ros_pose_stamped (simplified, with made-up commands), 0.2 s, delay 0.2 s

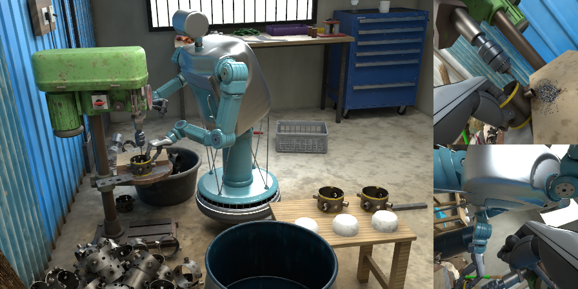R 312 -248 209, 47 72 -51, -29 67 68, 0, tips 11 47 121, 19 45 124, 4 52 127. L 464 -77 55, 45 0 -89, -89 -4 -45, 0, tips 15 -39 124, 21 -53 125, 5 -56 125. Base. Camera 1139 1700 897, -47 -79 -38, -85 52 -4
right_pose: {position: {x: 0.3119, y: -0.2476, z: 0.2088}, orientation: {x: -0.033, y: 0.867, z: 0.405, w: 0.288}}
right_gripper: {position: 0.0000}
right_thumb: {thumb_x: 0.0111, thumb_y: 0.0475, thumb_z: 0.1210}
right_index: {index_x: 0.0195, index_y: 0.0446, index_z: 0.1236}
right_middle: {middle_x: 0.0041, middle_y: 0.0517, middle_z: 0.1269}
left_pose: {position: {x: 0.4641, y: -0.0770, z: 0.0545}, orientation: {x: -0.702, y: 0.673, z: -0.167, w: 0.162}}
left_gripper: {position: 0.0004}
left_thumb: {thumb_x: 0.0154, thumb_y: -0.0391, thumb_z: 0.1235}
left_index: {index_x: 0.0210, index_y: -0.0532, index_z: 0.1253}
left_middle: {middle_x: 0.0046, middle_y: -0.0557, middle_z: 0.1253}
base: {forward: 0.0000, left: 0.0000, turn_left: 0.000}

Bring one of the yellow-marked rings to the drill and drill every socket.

right_pose: {position: {x: 0.3107, y: -0.2507, z: 0.2100}, orientation: {x: -0.036, y: 0.866, z: 0.409, w: 0.285}}
right_thumb: {thumb_x: 0.0212, thumb_y: 0.0585, thumb_z: 0.1166}
right_index: {index_x: 0.0194, index_y: 0.0377, index_z: 0.1205}
right_middle: {middle_x: 0.0043, middle_y: 0.0426, middle_z: 0.1217}
left_pose: {position: {x: 0.4642, y: -0.0775, z: 0.0546}, orientation: {x: -0.702, y: 0.673, z: -0.169, w: 0.163}}
left_gripper: {position: 0.0000}
left_thumb: {thumb_x: 0.0184, thumb_y: -0.0492, thumb_z: 0.1204}
left_index: {index_x: 0.0204, index_y: -0.0468, index_z: 0.1230}
left_middle: {middle_x: 0.0038, middle_y: -0.0528, middle_z: 0.1241}
base: {forward: -0.0001, left: 0.0000, turn_left: 0.000}
